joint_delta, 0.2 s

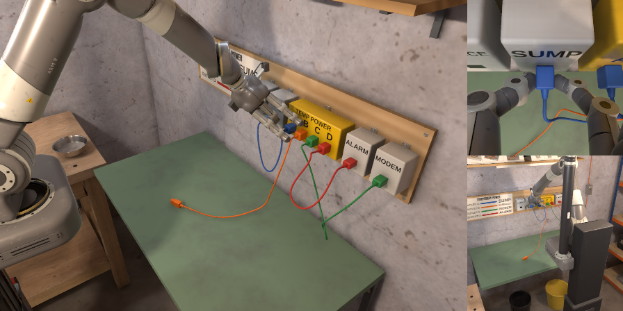R joints 12 29 21 104 128 -17 -33, 767 33 366, 63 -2 -78, -1 -100 2, 17, tips 0 -22 175, 30 124 157, 0 18 178, -30 128 154. Torso joints 984. Camera 150 -733 887, 44 70 -57, 84 -54 -1

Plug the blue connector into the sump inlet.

R509498508504503501489485t500531485i500504496m500454472r500497503
